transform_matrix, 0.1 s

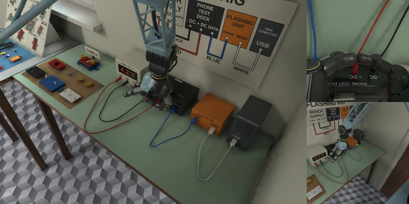R 720 -7 32, 6 14 -99, -27 96 12, 0, tips 0 -14 158, 30 124 158, 0 8 161, -30 124 158. Camera 248 -457 676, 52 50 -69, 71 -70 3
matrix: -0.962 -0.267 0.064 0.720 -0.256 0.956 0.145 -0.007 -0.100 0.123 -0.987 0.032; gripper: 0.000; thumb: 0.000 -0.014 0.158; index: 0.030 0.124 0.158; middle: 0.000 0.008 0.161; ring: -0.030 0.124 0.158

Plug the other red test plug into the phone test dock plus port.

matrix: -0.961 -0.268 0.065 0.725 -0.257 0.955 0.145 -0.005 -0.101 0.123 -0.987 0.034; thumb: 0.000 0.002 0.148; index: 0.030 0.116 0.164; middle: 0.000 -0.016 0.143; ring: -0.030 0.115 0.165
